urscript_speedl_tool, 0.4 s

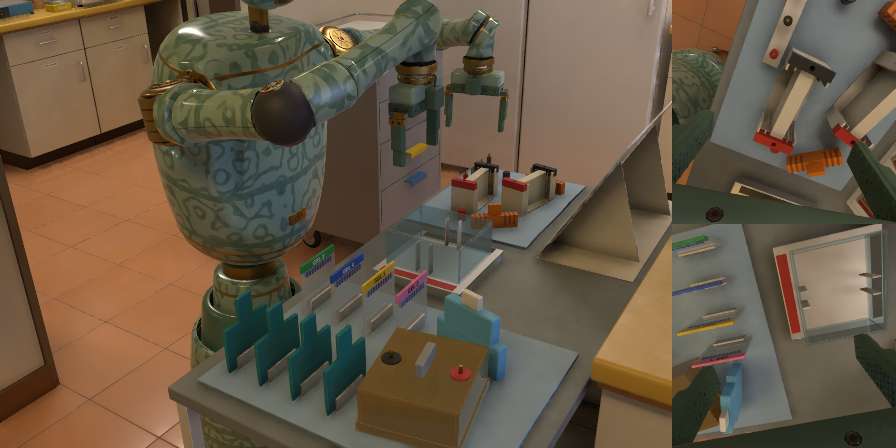R 120 437 1204, 0 100 0, 56 0 83, 110. L 293 528 1602, -3 100 -3, 91 2 -40, 110. Base. Camera 725, -2 43 90, 100 5 0

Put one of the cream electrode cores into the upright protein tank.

speedl(in_tool([0.000, 0.000, 0.000, 0.00, 0.00, 0.00]), a=5) # right
rq_move(0) # right
speedl(in_tool([-0.029, 0.020, 0.022, -0.01, 0.08, 0.42]), a=5) # left
rq_move(0) # left
set_base([0.000, 0.000, 0.000])
